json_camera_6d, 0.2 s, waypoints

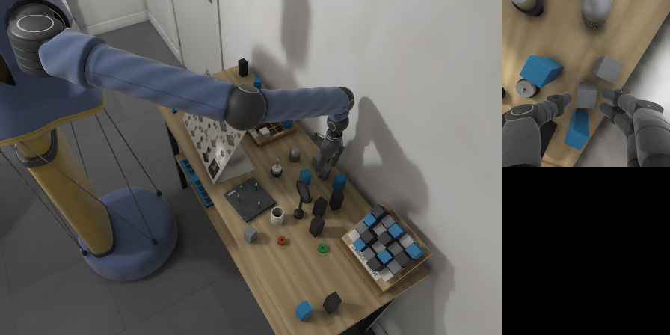R 306 -4 1545, 0 61 80, 62 -63 48, 48, tips 0 -36 176, 15 35 178, -15 34 178. Base. Camera 1296, 0 -61 -79
{"arm": {"position": [0.306, -0.004, 1.545], "rotation": [-0.787, -0.493, 0.371, 0.617, -0.625, 0.478], "gripper": 0.048, "thumb": [0.000, -0.036, 0.176], "index": [0.015, 0.035, 0.178], "middle": [-0.015, 0.034, 0.178]}, "base": [0.000, 0.000, 0.000]}

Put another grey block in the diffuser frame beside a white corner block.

{"arm": {"position": [0.306, 0.001, 1.552], "rotation": [-0.787, -0.492, 0.372, 0.617, -0.626, 0.477], "gripper": 0.041, "thumb": [0.000, -0.030, 0.175], "index": [0.015, 0.030, 0.177], "middle": [-0.015, 0.029, 0.177]}, "base": [0.000, 0.000, 0.000]}
